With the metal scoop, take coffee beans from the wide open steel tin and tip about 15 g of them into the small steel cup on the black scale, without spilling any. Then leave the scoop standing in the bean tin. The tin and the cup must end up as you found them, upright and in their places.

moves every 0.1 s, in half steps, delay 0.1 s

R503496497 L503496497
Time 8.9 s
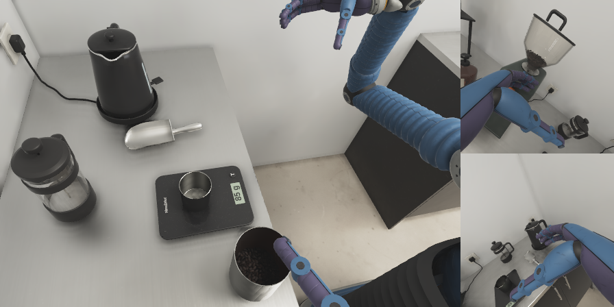C552 R547578396436540435428498570116t515473639i523611642m506611642r489611637e634666458 L502568260427530561560485579116t515527639i523389642m506389642r489389637e570619147

R495500497501502498500t500501500r500497500 L513492495
R484508496504506493500t500507503i500496501m500498500r500494500 L526486489
R471518493505510488500t500502501i500498500r500499500 L538482478
R460524490508514483500t500503501i500496500m500495500r500498500 L545478466
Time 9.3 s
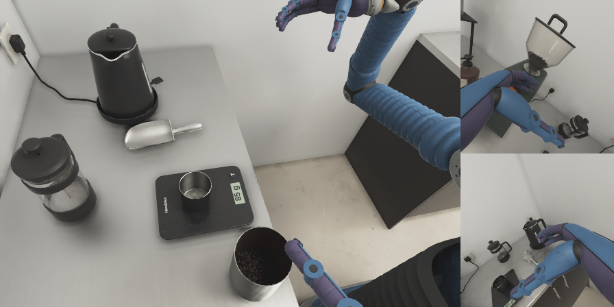C552 R543581396435545438431500572116t515478640i523608643m506609642r489607637e634663460 L507566258427530561560486579116t515527639i523389642m506389642r489389637e571618145

R447532489511516479500t500503501i500494500m500493500r500495500 L544478455e522494467
R439536489512518476500t500507501i500491500m500490500r500491500 L538480447e527498462
R435540488512520476500t500509501i500490500m500490500r500490500 L532482442e531502459
R434542486514522476500t500508503i500490500m500490500r500490500 L530484442e533504458
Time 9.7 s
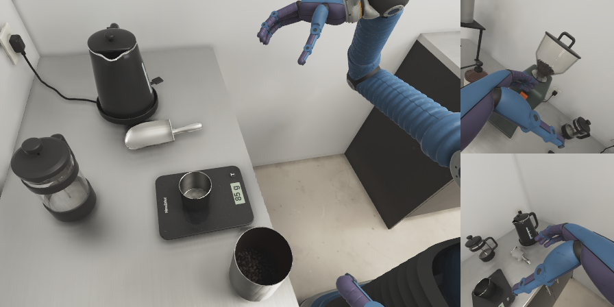C552 R531589395437558449440504580103t515482642i523600643m506600642r490601637e633652463 L514563249427530561560486579116t515527639i523389642m506389642r489389637e575617139

R432542487514522474500t500510500i500490500m500490500r500490500 L530484442e533504460
R432542487512522474500i500489500m500489500r500489500 L530484440e534510458
R432542487512522474500i500489500m500489500r500489500 L528488441e535508462
R432540487514522474500t499504500i500489500m500489500r500489500 L530484442e537504461
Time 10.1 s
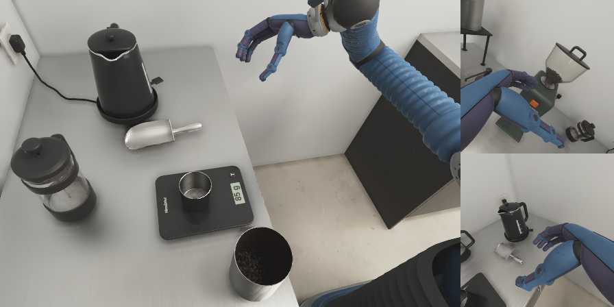C552 R515602393444576467456507590078t515492644i523584643m506585642r490585637e625626465 L520560235427530561560485579116t515527639i523389642m506389642r489389637e585618128

R432544487514520474500t500508499i500490500m500489500r500490500 L529486451
R433550489514520476500t500509500i500490500m500489500r500490500 L520488460
R437556490513520478500t500507501i500494500m500495500r500495500 L512492476
R446562489509518481500t500507501i500495500m500495500r500495500
